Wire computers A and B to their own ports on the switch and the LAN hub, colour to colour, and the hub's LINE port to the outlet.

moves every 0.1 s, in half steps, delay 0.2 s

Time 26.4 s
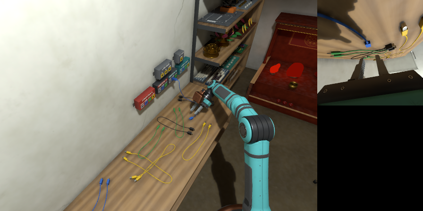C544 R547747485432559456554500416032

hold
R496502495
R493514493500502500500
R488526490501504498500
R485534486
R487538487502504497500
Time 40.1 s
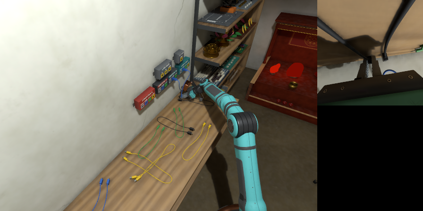C544 R531759544423560521473500404011

R521478486503504497500
R542454474508510492500
R558420461518514484500
R558394451529518479500
R547380451536518476500
R536374451540518474500
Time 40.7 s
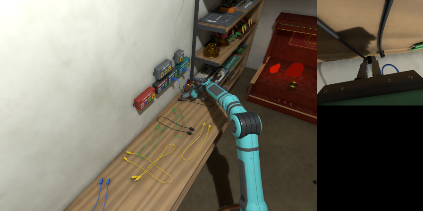C544 R536754541426562527469504405011

R525372454541516474500
R518374454543514472500
R511378454543514473500
R504382455543512474500
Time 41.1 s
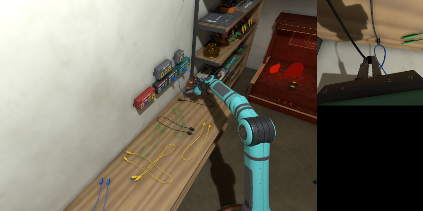C544 R543735534438563546463528412011

R497388455544512476500
R494394454545510474500
R489402454546510475500
R486408454546510475500
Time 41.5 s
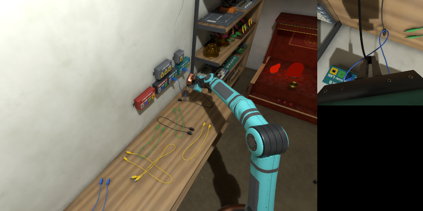C544 R544714526452557567463556426011

R481418454545508474500
R475426452545508474500
R470438453546506475500
R466448455546506475500
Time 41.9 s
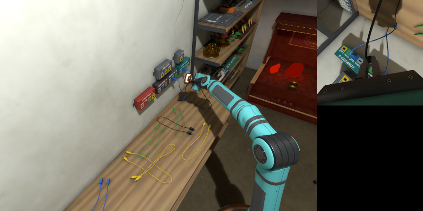C544 R542702520462546580468575442011

R459464456545504474500
R454476460545504474500
R444492463544502472500
R436506470542500473500
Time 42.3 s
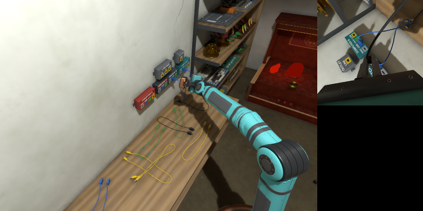C544 R537694513470529591479591464011

R430518483540498474500
R426524497538496477500
R431522510528496484500
R441516515518496491500
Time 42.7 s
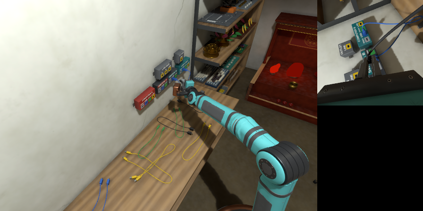C544 R526694509474509596495599489011

R462506512
hold
hold
R499496498
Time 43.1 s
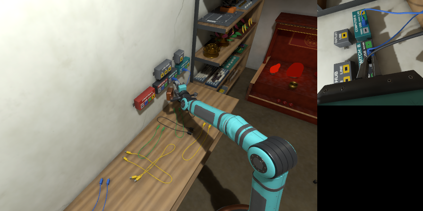C544 R517697511473501596501600499011

hold
hold
hold
hold
